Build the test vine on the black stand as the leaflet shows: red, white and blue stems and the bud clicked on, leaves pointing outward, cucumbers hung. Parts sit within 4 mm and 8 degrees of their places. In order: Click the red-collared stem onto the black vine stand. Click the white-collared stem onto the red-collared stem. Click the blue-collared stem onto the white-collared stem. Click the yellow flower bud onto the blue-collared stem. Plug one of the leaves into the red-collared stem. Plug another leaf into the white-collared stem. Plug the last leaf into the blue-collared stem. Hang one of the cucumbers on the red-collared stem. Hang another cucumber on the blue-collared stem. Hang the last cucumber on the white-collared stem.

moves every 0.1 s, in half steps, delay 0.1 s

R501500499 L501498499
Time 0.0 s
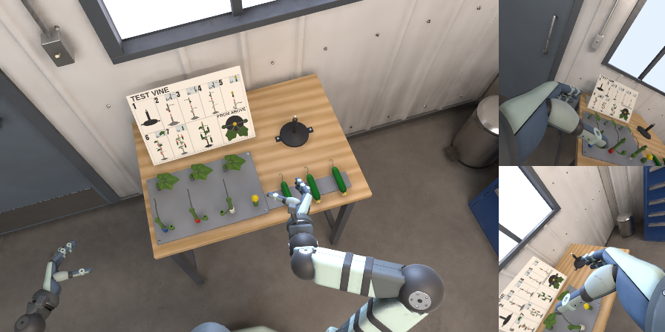C563 R507742359438528573578534553081t513490603i518589604m503590605r489590602e570702285 L364760319575525561564496423080t513510603i518411604m503411605r489410602e355776209

R501494499 L501494499
R503480497e500482500 L503480497e500482500
R503464497e500464500 L503464497e500464500
R503450497e500454500 L503450497e499452501
R503446497e500454497 L501446499e497452503
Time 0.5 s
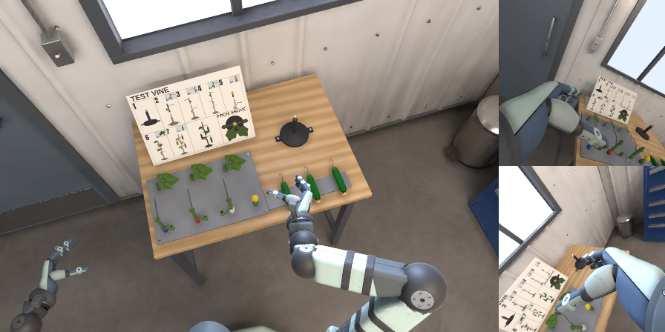C563 R507735359438528573578534553081t513490603i518589604m503590605r489590602e570696284 L365753319575525561564495423080t513510603i518411604m503411605r489410602e355770210

R501446499e500456497 L501446499e497452503
R501458499e499458501 L501454499e499456501
R501460499e500458503 L501458499e500458500
R503460497e500458503 L501460499e501458499
R503468497e500460506 L503468497e504462496
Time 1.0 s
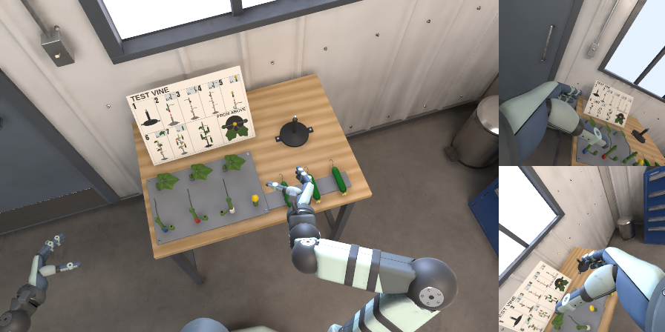C563 R507723359438528573578534553081t513490603i518589604m503590605r489590602e570684284 L364741319575525561564495423080t513510603i518411604m503411605r489410602e355758210

L503484497
hold
hold
hold
hold
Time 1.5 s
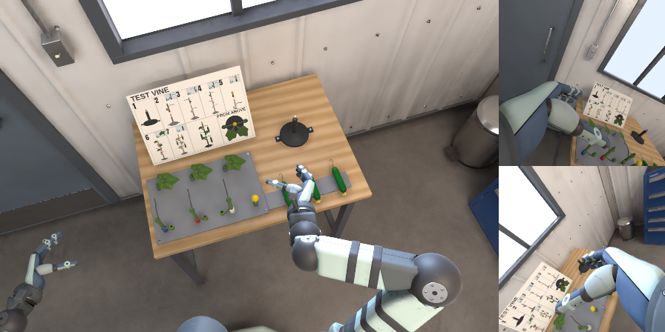C563 R507721359438528573578534553081t513490603i518589604m503590605r489590602e570681285 L364739319575525561564495423080t513510603i518411604m503411605r489410602e355756209

hold
B501496502
B503490505
B506482508
B509475511
B511468514
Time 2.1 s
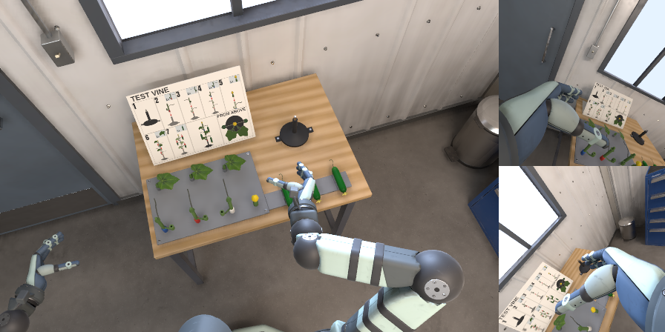C563 R509721362437528572577534554081t513490603i518589604m503590605r489590602e575682290 L367739320574525562565495424080t513510603i518411604m503411605r489410602e362756210

B514462517
B516456520
B518450523
B519445526
B521440528
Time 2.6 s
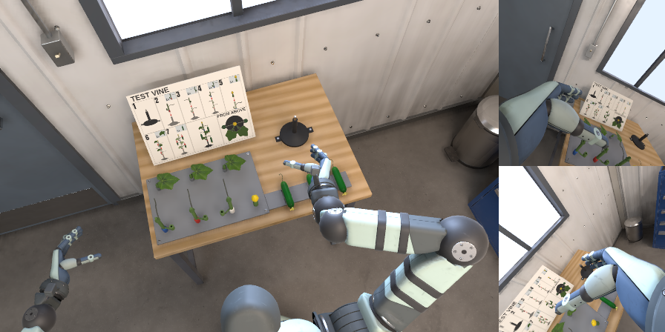C563 R520721376432528567573534560081t513490603i518589604m503590605r489590602e592681310 L382739324570525567570495429080t513510603i518411604m503411605r489410602e385756214

B523437529
B524434530
B525432531
B525431532
B526430532
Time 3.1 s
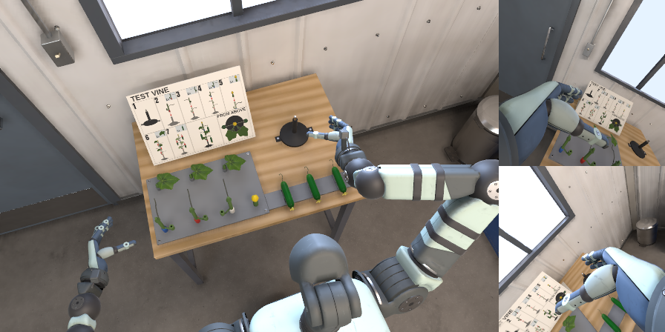C563 R535721399425528559566534567081t513490603i518589604m503590605r489590602e613681341 L403739332562525574578495437080t513510603i518411604m503411605r489410602e419756223

B525430532
B525432531
B524433531
B523436529
B522439528
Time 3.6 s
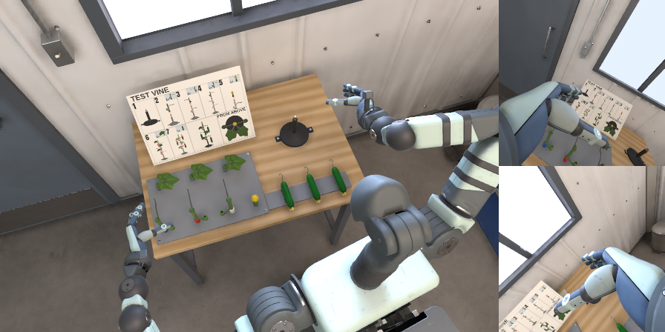C563 R548721424418528550558534574081t513490603i518589604m503590605r489590602e632681376 L425739342553525581584495446080t513510603i518411604m503411605r489410602e452756236

B521443526
B519448524
B517454521
B514460519
B512466516
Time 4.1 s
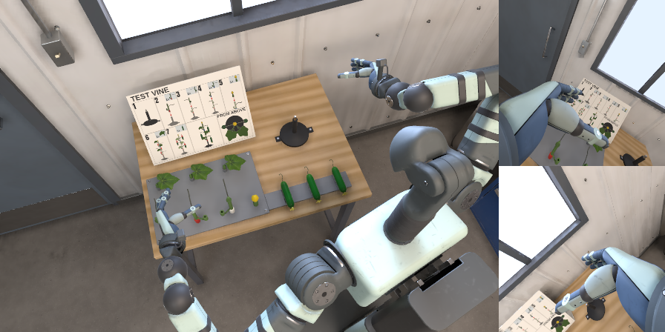C563 R556721445414528543551534579081t513490603i518589604m503590605r489590602e643681402 L440739353546525585589496454080t513510603i518411604m503411605r489410602e476756248

B509473513
B507479509
B504487506
B502494502
hold
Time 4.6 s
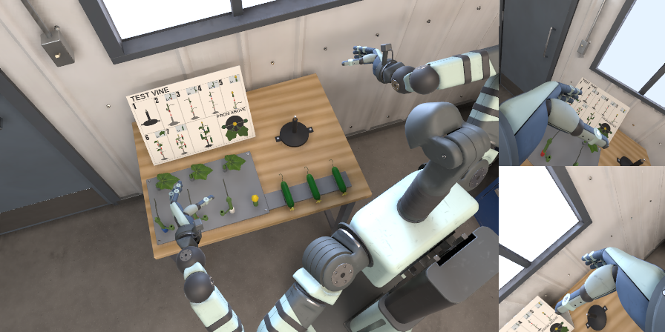C563 R559721454413528540548534581081t513490603i518589604m503590605r489590602e647681412 L447739357542525587590496457080t513510603i518411604m503411605r489410602e484756253

hold
hold
hold
hold
hold
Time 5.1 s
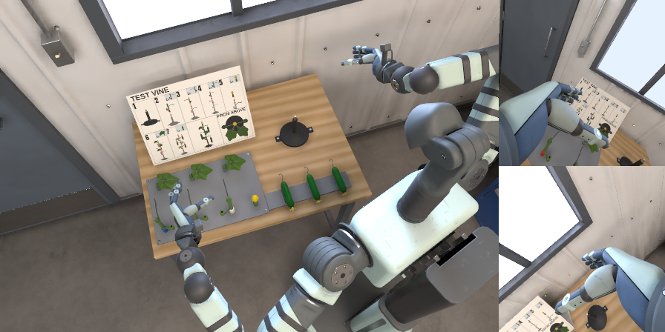C563 R559721453413528540548534581081t513490603i518589604m503590605r489590602e646681412 L446739357542525587590495457080t513510603i518411604m503411605r489410602e484756253

hold
hold
hold
Li499500500m500510501r500506501
Li497500500m500536490r500528499
Li496500500m501549469r501552479
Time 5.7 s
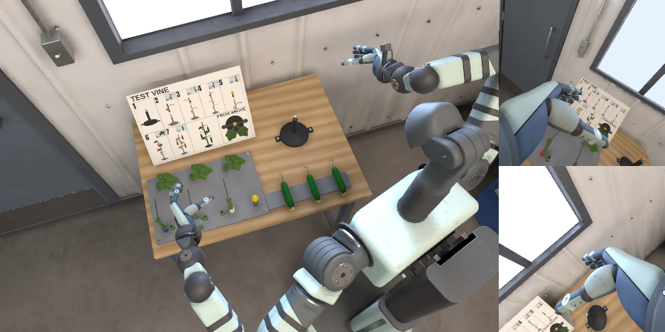C563 R559721453413528540548534581081t513490603i518589604m503590605r489590602e647681412 L446739357542525587590495457079t513510603i517411604m503426605r489420603e484756253

Li496500500m502537462r502547457
Lm501517471r500526460
Lm501504488r501505475
Lm500502494r501501493
Lm500500496r501499496
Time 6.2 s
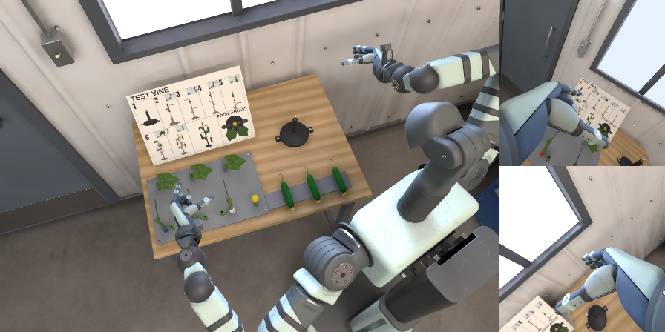C563 R559721453413528540548534581081t513490603i518589604m503590605r489590602e647681412 L446739357542525587590495457060t513511603i513411604m505464565r491467558e484756253

R503502500 L503500500t500497501i500507502
R503506506499496499500 L501504501496496501500t500494501i500511501r500499498
R504516513497492497500 L499510501490492501500t500491501i500513501
R508532526496486496500 L498518504484488501500t500490501i500511500
R513550534493478493500 L494530508479484501500t500489500i500510500
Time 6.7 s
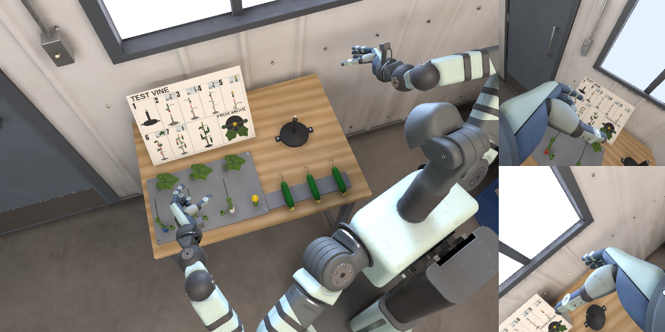C563 R559725456411531534544534583081t513490603i518589604m503590605r489590602e650687415 L445742357538531587592493462044t513501605i513426605m505463563r492466556e483754253

R520568542492472491500 L491540511473480501500t500489500i500510500
R529580542492470488500 L490548512472478502500t500490500i500511500
R537586533496472487500 L488552511472478502500t500490500i500510500
R545588521498474486500 L486558508470478501500t500491500i500505500
R552586508499476484500 L483560508472478502500t500491500i500504500
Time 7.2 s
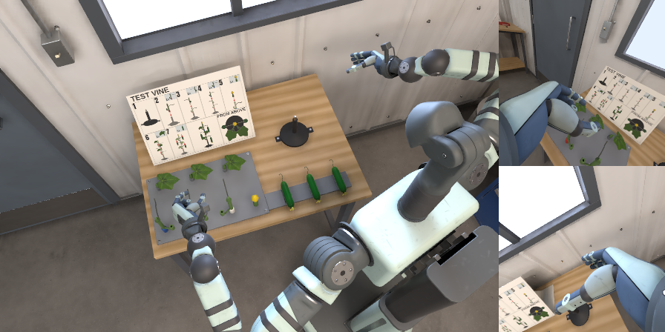C563 R567747465410543511528536589081t513490603i518589604m503590605r489590602e667712418 L441756360521552582598487483021t513486605i513440606m505463562r492466556e478746256

R558584500502476484500 L483566508472476502500t500500499i500504499
R562580493503478483500 L484568507473476504500t500495499i501510498m500500499r500500499
R565578488505482482500 L484574507474476505500t500498500i500501500m501500500r500501500
R568574482506484483500 L484580507474476508500t500498500i499500500r500501500
R573572478508484482500 L486584505474474508500t500492499i500505499m500500499r500500499
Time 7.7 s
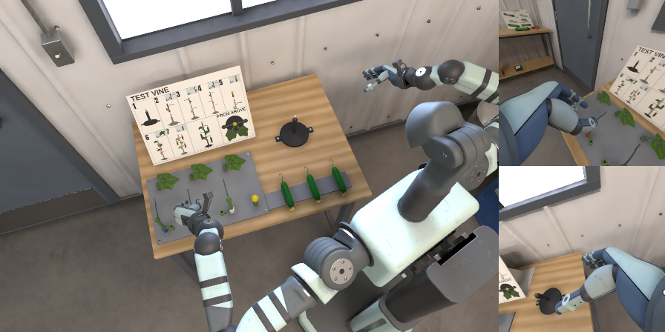C563 R585771462418557495515530594081t513490603i518589604m503590605r489590602e679736409 L435778362500574568599490510013t513480604i513445605m506463562r492467555e470735264

R576568478506482480500 L486586505477476508500t500498500i500498500m499500500r500499500
R574566479505482479500 L486580508481478509500
R574566479506482478500 L490570510486482508500m500500501r500500501
R571560482506482478500 L493552510490488507500
R563552487505482482500 L496532507496494504500t500501500
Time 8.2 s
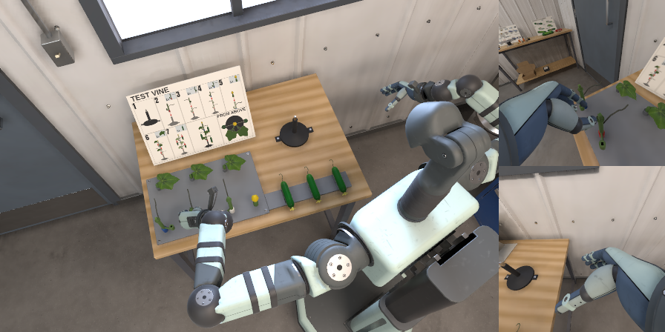C563 R605788457432572486505524597081t513490603i518589604m503590605r489590602e684754393 L432796364485582556597500526012t513478604i513443605m505463562r492466556e460725284

R550538491503484486500 L500516503
R531524495503488489500 L500504500500498500500
R516512496502494493500
R504504499
R501500499
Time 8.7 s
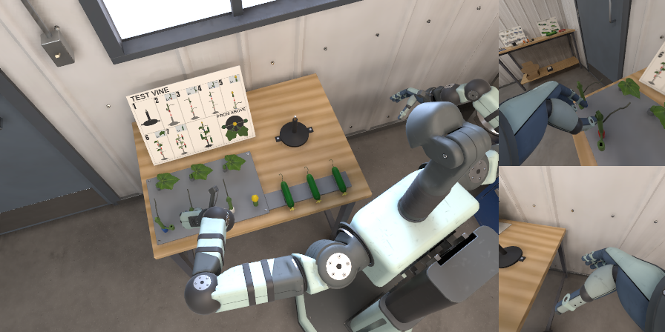C563 R611793456438576482499522597081t513490603i518589604m503590605r489590602e685755389 L431798365484582556596500527013t513479604i513443605m505463562r492466556e460724287

hold
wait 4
L502498496
hold
hold
hold
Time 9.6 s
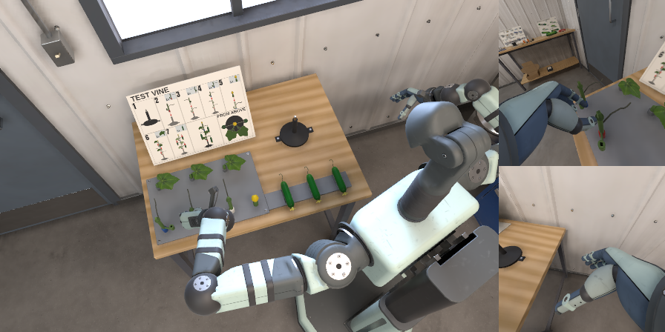C563 R611793456438576482499522597081t513490603i518589604m503590605r489590602e685755390 L431797364484582556596500527013t513479604i513443605m505463562r492466556e460724287

R501498499 L499504501
L497512506499500501500
L496522510
L494528514
L495530515
R500498497 L497524514
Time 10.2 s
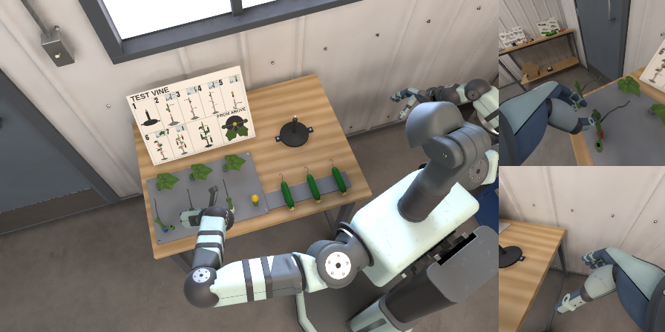C563 R611793456438576482499523597081t513490603i518589604m503590605r489590602e685755390 L430802367484582555596501527013t513479604i513443605m505463562r492466556e459725293

L498516510
L498510504
hold
hold
hold
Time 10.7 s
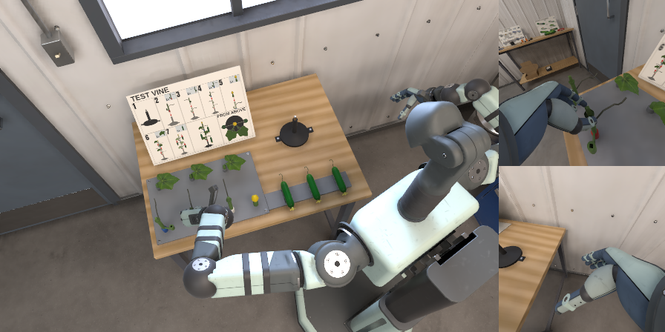C563 R611793456438576482499522597081t513490603i518589604m503590605r489590602e685755389 L429806369484582555596501527013t513479604i513443605m505463562r492466556e458725296

Lt500497500i500502500
Lt500495500i500503500
hold
Lt500496500i500503500
Lt500496500i500503500
Li500503500
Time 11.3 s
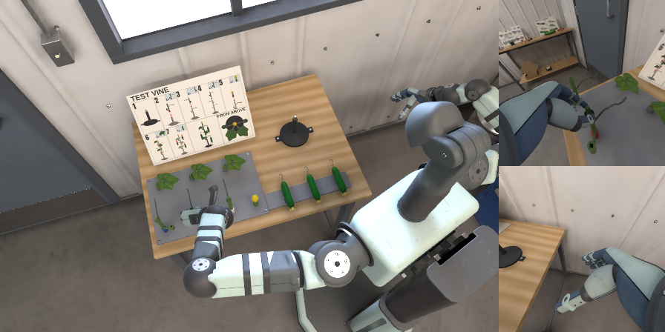C563 R611793456438576482499523597081t513490603i518589604m503590605r489590602e685755389 L429806369484582555596501527004t513472604i513447605m505463562r492466556e458725296

Lt500496500i500503500
Lt500496500i500503500
Lt500496500i500504500
Lt499496500i500504500
Lt500499500i500501500
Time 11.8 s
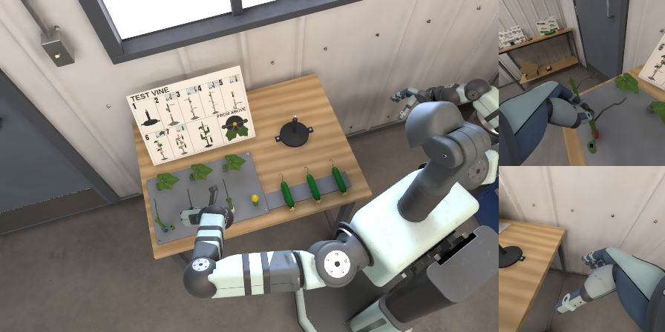C563 R611793456438576482499522597081t513490603i518589604m503590605r489590602e685755389 L429806369484582555596501527000t513469605i513451606m505463562r492466556e458725296

Lt501495498i501504498m500500499r500500499
Lt501491496i501508496m500500497r500500497
hold
Lt500491497i501508497m500500497
Lm500500497r500500498
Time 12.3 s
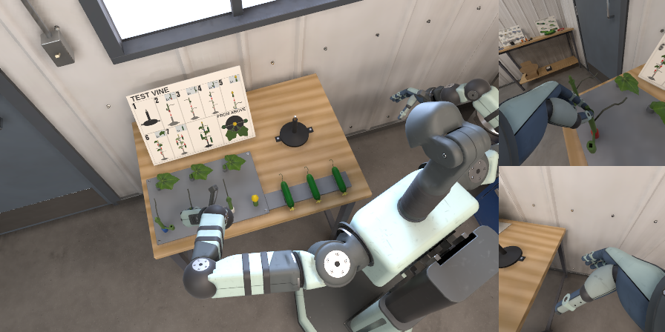C563 R611793456438576482499523597081t513490603i518589604m503590605r489590602e685755389 L429806369484582555596501527000t513467604i513451604m505463559r492466553e458725296

Lr500500498
Lt501492497m500500497r500500498
hold
Lr500501500
hold
hold
Lr500501501
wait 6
L501494499
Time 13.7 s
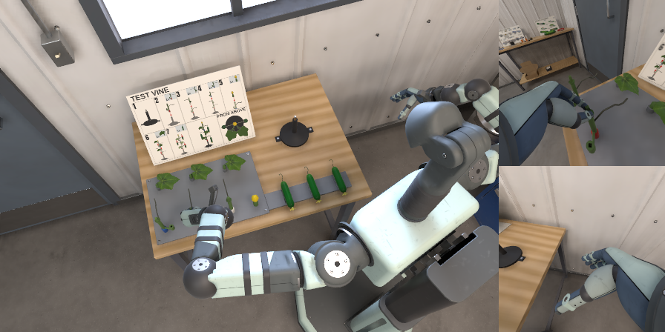C563 R611793456438576482499522597081t513490603i518589604m503590605r489590602e685755389 L429806369484582555596501527000t513467604i513451604m506463556r492468552e458725296

L501490499
L501482499
L501474499501502501500
L503464503499504501500
L507454507499508501500
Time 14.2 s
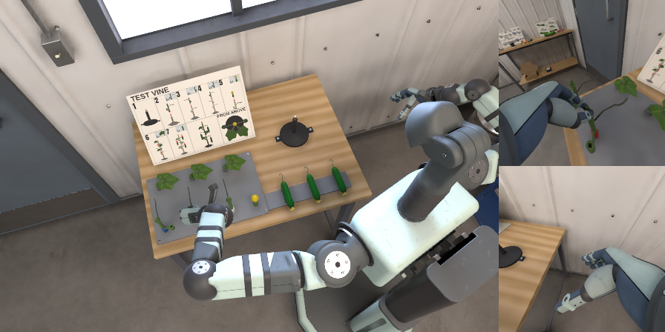C563 R611793456438576482499522597081t513490603i518589604m503590605r489590602e685755389 L430799370485582555597501525000t513467604i513451604m506463556r492468552e458723294

L518446519499514499500
L529440530499520499500
L541436546497528500500
L550438555497532500500
L556442562496534498500e501478524
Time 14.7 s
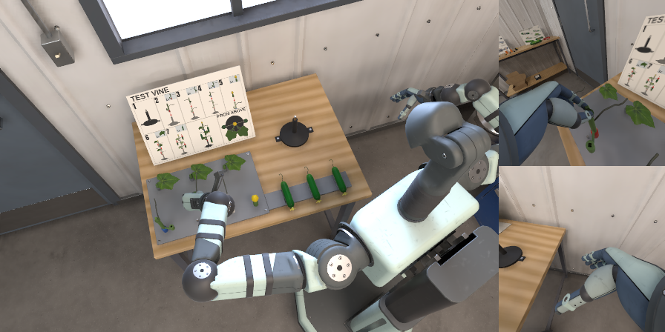C563 R611793456438576482499522597081t513490603i518589604m503590605r489590602e685755389 L438786379496583556600501506000t513467604i513451604m506463556r492468552e459717294

L563448567497536497500e502474531
L565456568499536499500e503470538
L566460570499536499500e505470543
L569466570499536499500
L570470571500536497500
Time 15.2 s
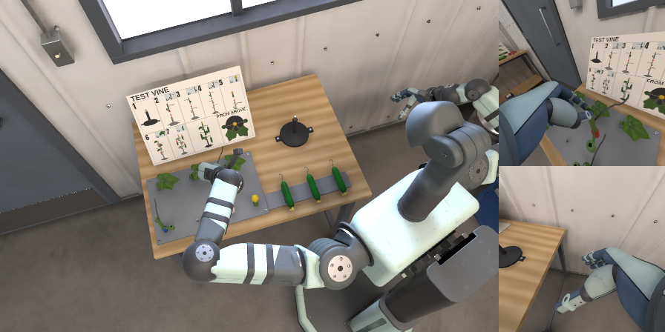C563 R611793456438576482499522597081t513490603i518589604m503590605r489590602e685755389 L456774398515584552596499473000t513467604i513451604m506463556r492468552e460710305

L572474570500536497500
L573476571500534497500
L573482571500534497500
L575484573501534499500
L575488570501534499500e515498563
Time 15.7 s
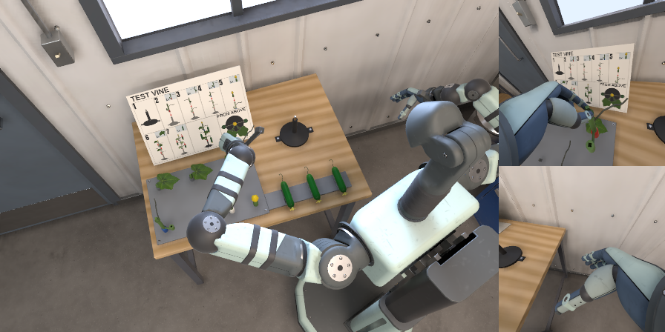C563 R611793456438576482499523597081t513490603i518589604m503590605r489590602e685755389 L476769417532584544583498445000t513467604i513451604m506463556r492468552e464705320

L576490571501532499500e518504566
L576494571501532499500
L576496568501532499500
L577498570503532497500
L577500570504532499500
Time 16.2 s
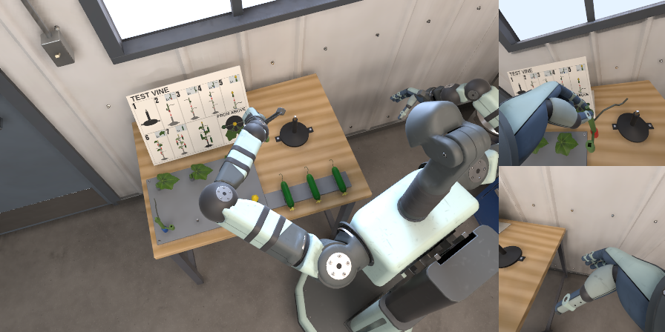C563 R611793456438576482499523597081t513490603i518589604m503590605r489590602e685756389 L496768436544583533563497423000t513467604i513451604m506463556r492468552e470705338

L576504568504532499500
L575504567504530499500
L568508563503528500500
L562510557503528500500
L550514544503524500500
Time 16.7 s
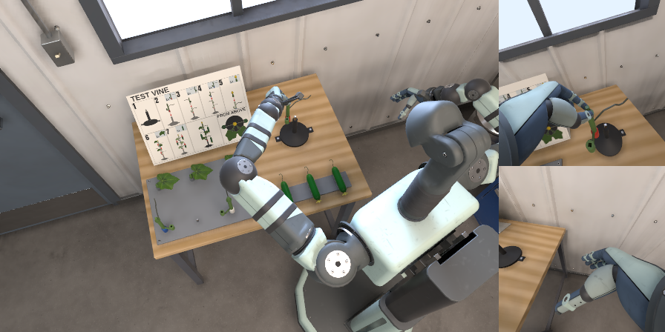C563 R611793456438576482499523597081t513490603i518589604m503590605r489590602e685756389 L516770454552583522540499408000t513467604i513451604m506463556r492468552e482710355

L535514531503516500500
L519510517501510499500
L508506506501506499500
hold
L500500497
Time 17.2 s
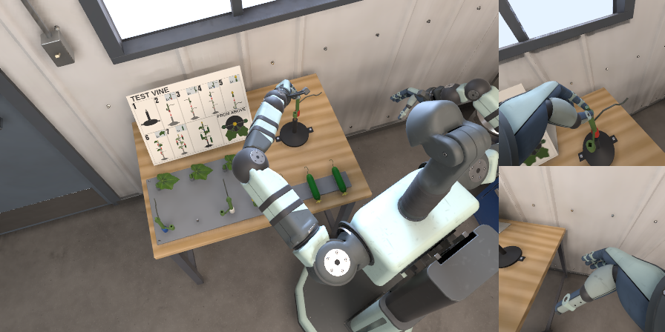C563 R611793456438576482499523597081t513490603i518589604m503590605r489590602e685756389 L521773459554582517531500405000t513467604i513451604m506463556r492468552e486713360

hold
hold
hold
R500498497
hold
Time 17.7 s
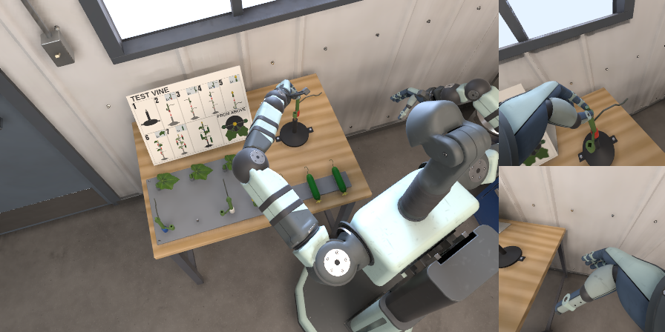C563 R611793456438576482499523597081t513490603i518589604m503590605r489590602e685756389 L521773459554582518531500405000t513467604i513451604m506463556r492468552e486713360

hold
hold
L496500498
L494500500500498500500
L493502501
L493500501499498501500
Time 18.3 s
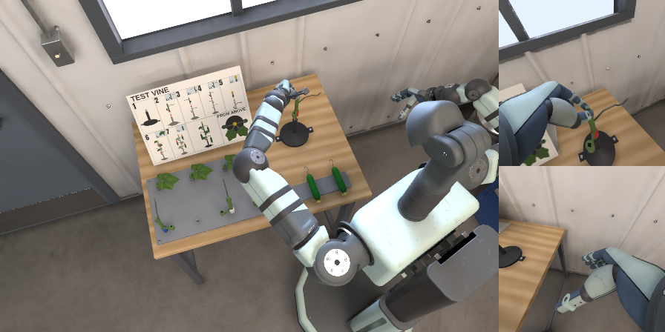C563 R611793456438576482499523597081t513490603i518589604m503590605r489590602e685756389 L520773460554582518532500405000t513467604i513451604m506463556r492468552e486713361

L496502498
L500502497
L500506497
L500506497
L499506496e497514503
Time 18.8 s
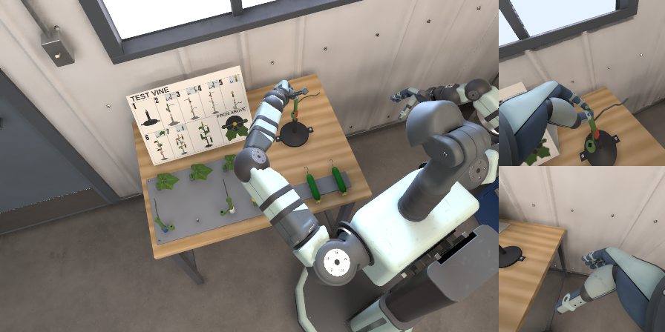C563 R611793456438576482499523597081t513490603i518589604m503590605r489590602e685756389 L519775460553583518532499405000t513467604i513451604m506463556r492468552e487714361

L499506496
L499506496
L500504497
hold
hold
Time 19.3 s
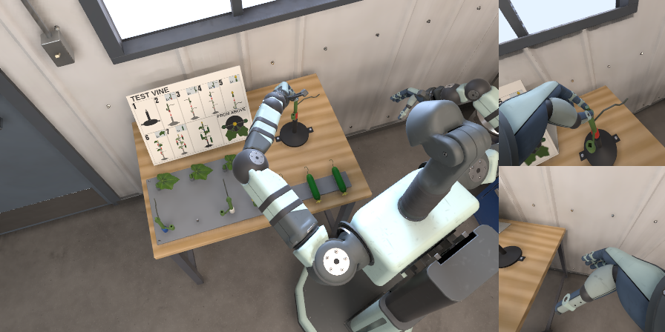C563 R611793456438576482499523597081t513490603i518589604m503590605r489590602e685755389 L520776460553583518532499405000t513467604i513451604m506463556r492468552e486716361

hold
hold
hold
L499498496
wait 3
L500500497
L500506497
L499512496
L499516496
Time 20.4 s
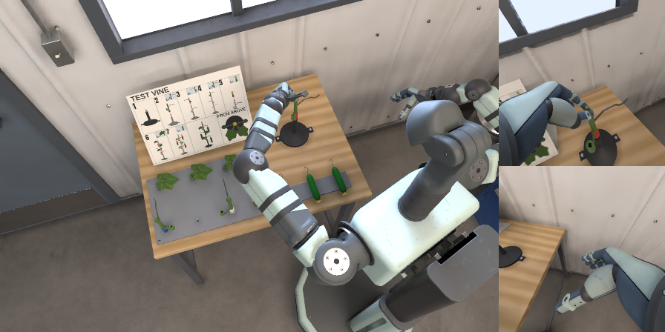C563 R611793456438576482499523597081t513490603i518589604m503590605r489590602e685755389 L519778460553583518532499405000t513467604i513451604m506463556r492468552e486717361

L500516497
L500516497
L500518497
L497520497
L497526497
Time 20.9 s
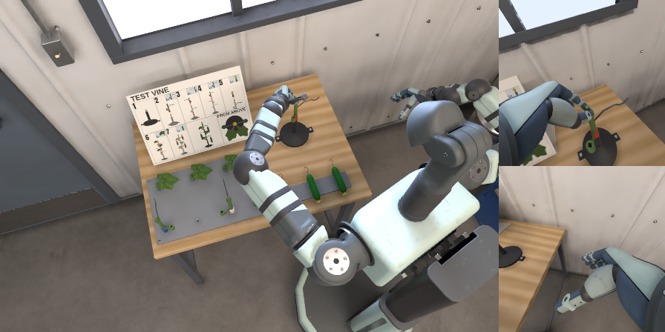C563 R611793455438576482499522597081t513490603i518589604m503590605r489590602e685755389 L519781459553582518532500405000t514468604i514452604m506463556r492468552e486719362

L499532499t499494498r500501501
L500534497497500500500i501503499
L500536494t500492498
Li500502500r500501501
hold
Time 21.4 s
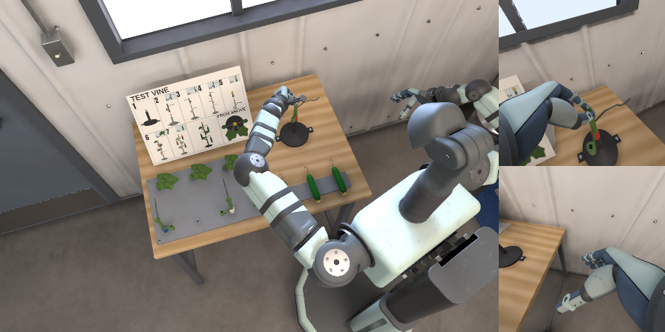C563 R611793455438576482499522597081t513490603i518589604m503590605r489590602e685755390 L519781460554582520532502405000t515471605i515454603m505463556r492469553e486720362

L503528494t499495499
L502522493
L502512493
L502502493
L502496493r500501501
L502492496
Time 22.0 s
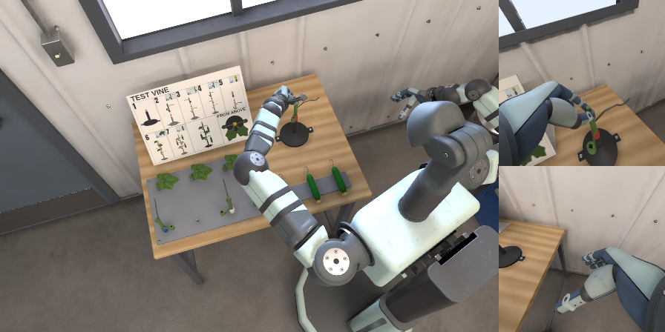C563 R611793456438576482499523597081t513490603i518589604m503590605r489590602e685755389 L519781460554582518532500405000t514470605i514454604m505463556r492470554e486719362

Lt500496499
Li501504499r500501501
Lt501496499
L499496496
Lt501497499i501503499
Lt500499500i500501500
Lt500501500i499500500
Li500499500
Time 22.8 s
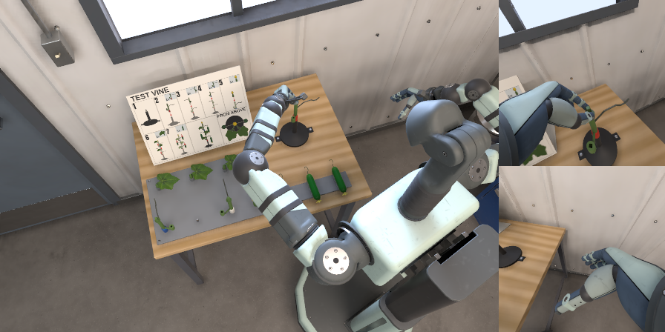C563 R611793456438576482499523597081t513490603i518589604m503590605r489590602e685755389 L519780460554583518532499405000t513471605i514452605m505463556r492471555e486718362

Lt500501500
Lt500502500i500499500
Lt500503500i499497500
Lt500508500i499493500m500500502r500498500
Li499493500m500501503r500497500
Lt500504500m500502503r500496500
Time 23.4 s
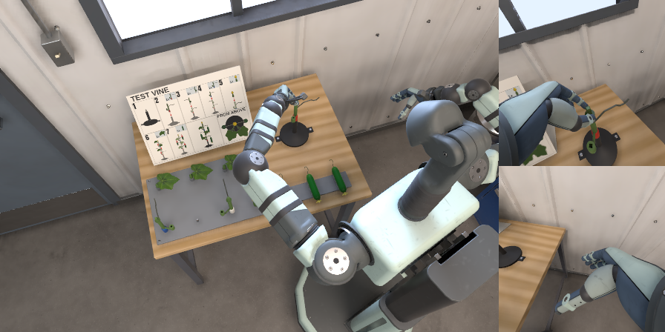C563 R611793456438576482499523597081t513490603i518589604m503590605r489590602e685755389 L519780460554583518532499405010t513478605i513446605m506464557r492470555e486718362

Lm500501503
Li500498501
L500498497m500500502r500499500
L499494496
L494490494m500499501
L486482491500502500500m500499501
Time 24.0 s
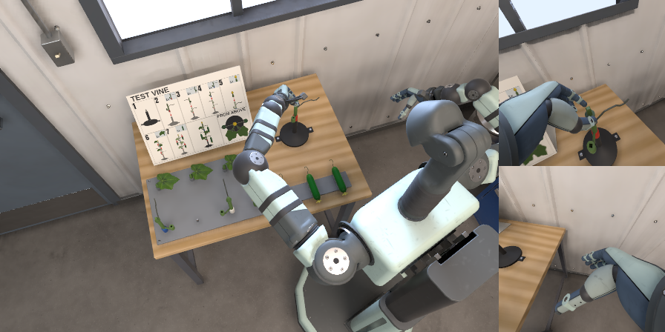C563 R611793456438576482499523597081t513490603i518589604m503590605r489590602e685755389 L519779459554583518532499405013t513479605i513442606m506465561r492467555e485718361

L478478485500506500500
L468478475501514501500m500499501
L461484468500524503500
L456492459500530503500
L455502452500536503500
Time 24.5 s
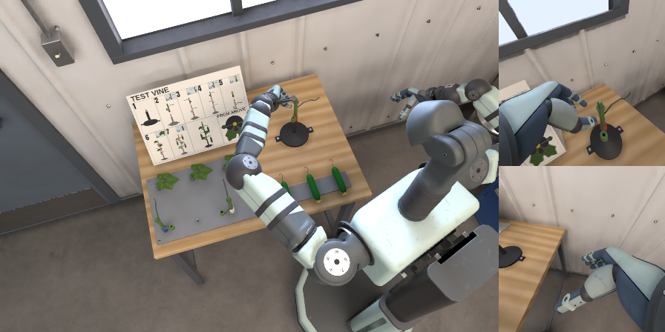C563 R611793456438576482499523597081t513490603i518589604m503590605r489590602e685755389 L510776453554584509517500401013t513479605i513442606m506463562r492466555e480715356

L453508445500538503500
L453510442501538504500
L455512441501538504500
L456514439501538504500
L454516437500538503500
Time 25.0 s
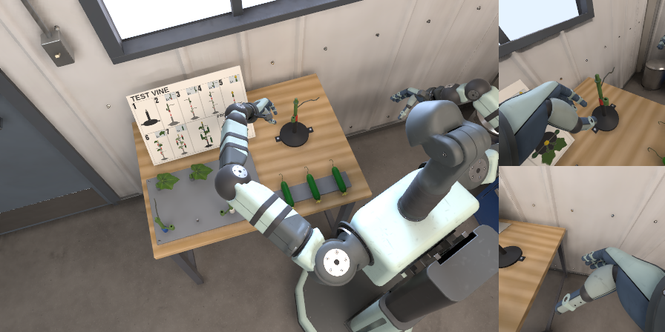C563 R611793456438576482499523597081t513490603i518589604m503590605r489590602e685755389 L499779438551586491483500402013t513479605i513442606m506463562r492466555e475715350

L454516437500538503500
L455518435501538504500
L456518434501538504500
L455516432500538503500
L454516434500538503500
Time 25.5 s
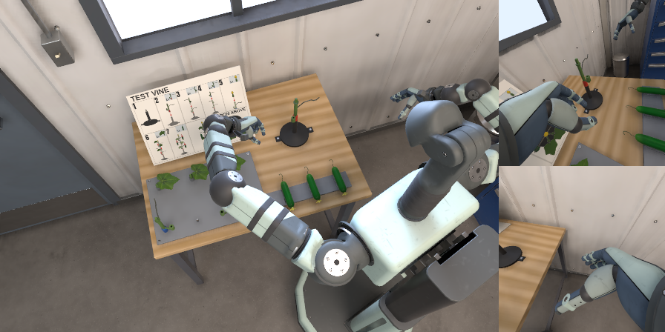C563 R611793456438576482499523597081t513490603i518589604m503590605r489590602e685755389 L486784421542587475450500413013t513479605i513442606m506463562r492466555e472716346

L454516434501538501500
L454516434501538501500
L454516434501538501500
L454516434501538501500
L455518435500538500500
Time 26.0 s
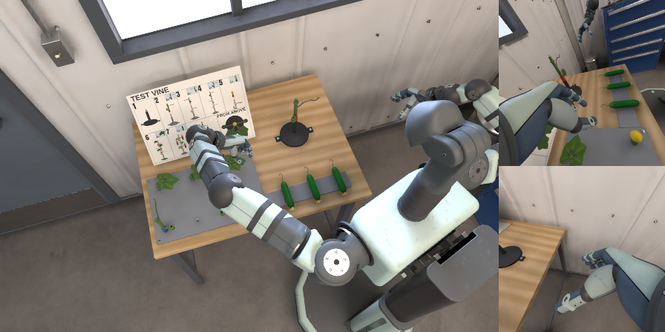C563 R611793456438576482499523597081t513490603i518589604m503590605r489590602e685755389 L474788404530589464424499435013t513479605i513442606m506463562r492466555e471719346

L454520437500538500500
L455522438500538500500
L458522441500536500500
L465522448500532500500
L473522457500528500500
